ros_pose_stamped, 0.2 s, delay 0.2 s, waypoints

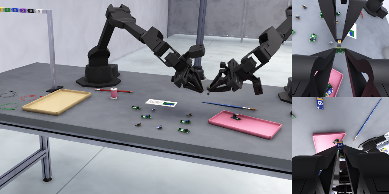R 394 44 105, -22 69 -69, -95 2 32, 11. L 390 84 109, -21 -71 -67, -95 -1 32, 19. Camera 1492 97 413, -93 -21 -30, -23 97 2
right_pose: {position: {x: 0.3941, y: 0.0436, z: 0.1046}, orientation: {x: -0.598, y: 0.698, z: 0.362, w: 0.155}}
right_gripper: {position: 0.0109}
left_pose: {position: {x: 0.3905, y: 0.0843, z: 0.1094}, orientation: {x: 0.692, y: -0.596, z: 0.165, w: 0.371}}
left_gripper: {position: 0.0189}

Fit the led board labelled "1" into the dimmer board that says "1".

right_pose: {position: {x: 0.3964, y: 0.0345, z: 0.1053}, orientation: {x: -0.595, y: 0.701, z: 0.362, w: 0.155}}
right_gripper: {position: 0.0006}
left_pose: {position: {x: 0.3912, y: 0.0838, z: 0.1104}, orientation: {x: 0.692, y: -0.597, z: 0.163, w: 0.371}}
left_gripper: {position: 0.0089}
